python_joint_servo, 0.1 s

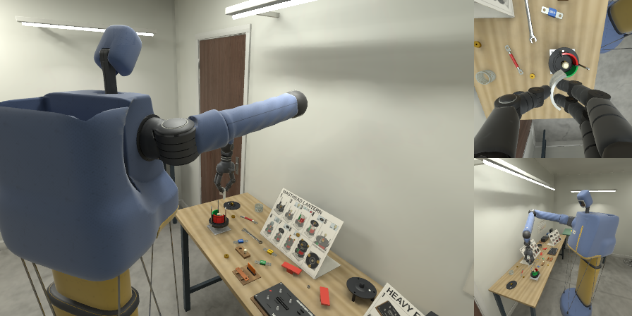R joints 104 36 -121 113 -62 1 28, 688 -171 1093, 1 5 -100, -72 69 3, 5, tips 0 -14 176, 15 14 178, -15 12 178. Torso joints 936. Base. Camera -682 -696 1780, 90 30 -32, 32 -95 3
arm.servo_j([1.810, 0.634, -2.115, 1.979, -1.083, 0.025, 0.493])
arm.gripper.move(0.005)
arm.move_thumb(0.000, -0.014, 0.176)
arm.move_index(0.015, 0.014, 0.178)
arm.move_middle(-0.015, 0.012, 0.178)
torso.move(0.936)
base.move(0.000, 0.000, 0.000)

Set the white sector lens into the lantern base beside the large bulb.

arm.servo_j([1.806, 0.648, -2.133, 1.973, -1.087, 0.074, 0.359])
arm.gripper.move(0.000)
arm.move_thumb(0.000, -0.006, 0.172)
arm.move_index(0.015, 0.008, 0.176)
arm.move_middle(-0.015, 0.004, 0.175)
torso.move(0.937)
